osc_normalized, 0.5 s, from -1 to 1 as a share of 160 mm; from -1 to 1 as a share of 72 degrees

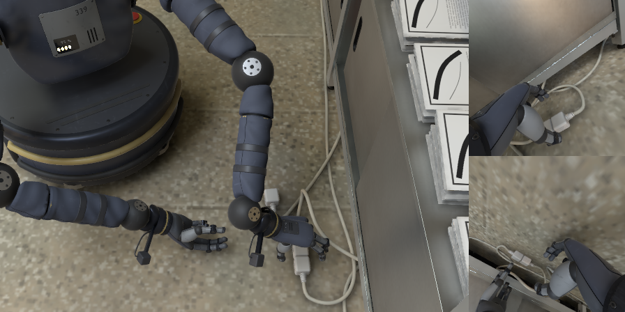R 550 136 79, 46 89 6, 1 7 -100, 56, tips 15 11 124, 24 82 125, 6 83 125, -10 40 66, -21 39 60. L 691 281 88, 13 16 -98, -46 -87 -20, 79, tips 15 0 125, 24 -94 126, 6 -93 125, -10 -40 66, -21 -39 59. Camera 1080 -137 1273, -50 29 -82, 48 88 2

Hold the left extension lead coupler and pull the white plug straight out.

[0.000, 0.000, 0.000, 0.000, 0.000, 0.000, -0.18, 0.000, 0.000, 0.000, 0.000, 0.000, 0.000, 0.000, 0.000, 0.000, 0.000, 0.000, 0.000, 0.000, 0.000, 0.000, 0.000, 0.029, -0.128, 0.000, 0.000, 0.007, -0.42, 0.000, -0.039, 0.002, 0.000, 0.031, 0.001, 0.003, 0.042, 0.000, 0.000, 0.000, 0.000, 0.000, 0.000, 0.000]
